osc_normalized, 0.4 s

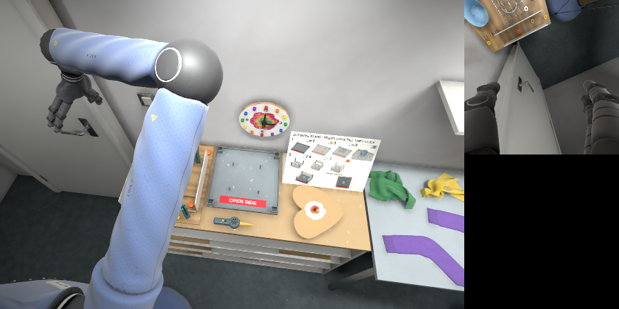R 707 131 565, -4 37 -93, -87 43 22, 152, tips 0 -92 177, 15 90 178, -15 90 178. Base. Camera 131 -499 1312, 52 6 -85, 11 -99 0

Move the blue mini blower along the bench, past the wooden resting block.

[0.047, -0.444, -0.405, -0.196, 0.152, -0.617, -1.00, 0.000, 0.000, 0.000, 0.000, 0.000, 0.000, 0.000, 0.000, 0.000, 0.000, 0.000, 0.000]
